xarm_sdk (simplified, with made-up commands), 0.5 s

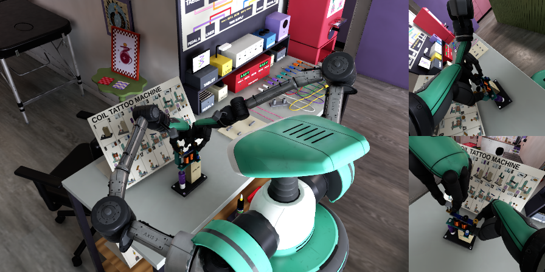R 466 -148 1061, 2 44 -90, 100 4 4, 3, tips 16 34 125, 16 59 126, 7 45 63, -10 43 56, -22 42 51. L 463 -73 1110, -1 -4 -100, 10 99 -4, 10, tips 15 -30 125, 16 -64 125, 7 -45 71, -10 -40 65, -21 -40 58. Base. Camera -223 566 1950, 51 -56 -65, -74 -67 0
right.set_servo_cartesian([465.9, -148.0, 1061.3, 177.6, -25.8, 93.3])
right.set_gripper_position(28)
right.move_thumb(15.7, 33.9, 124.8)
right.move_index(15.9, 58.8, 125.8)
right.move_middle(6.9, 45.2, 62.6)
right.move_ring(-10.1, 42.9, 56.1)
right.move_little(-21.7, 41.6, 51.2)
left.set_servo_cartesian([463.0, -73.4, 1110.2, -177.6, -0.2, 174.3])
left.set_gripper_position(85)
left.move_thumb(14.9, -30.0, 124.7)
left.move_index(16.0, -64.4, 125.5)
left.move_middle(6.8, -44.9, 71.5)
left.move_ring(-10.2, -40.4, 64.6)
left.move_little(-21.2, -40.0, 57.8)
base.move(0.0, 0.0, 0.0)

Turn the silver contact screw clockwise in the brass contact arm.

right.set_servo_cartesian([466.0, -147.8, 1061.6, 177.6, -25.8, 93.3])
right.set_gripper_position(0)
right.move_thumb(19.4, 56.7, 116.6)
right.move_index(19.9, 36.7, 116.8)
right.move_middle(6.8, 45.2, 62.5)
right.move_ring(-10.2, 43.0, 55.6)
right.move_little(-21.1, 40.8, 51.2)
left.set_servo_cartesian([463.1, -73.3, 1110.3, -177.6, -0.2, 174.3])
left.set_gripper_position(0)
left.move_thumb(14.2, -42.0, 122.3)
left.move_index(17.2, -51.8, 123.3)
left.move_middle(6.7, -44.9, 70.7)
left.move_ring(-10.3, -40.4, 63.7)
left.move_little(-20.8, -40.1, 57.9)
base.move(0.1, 0.0, 0.0)
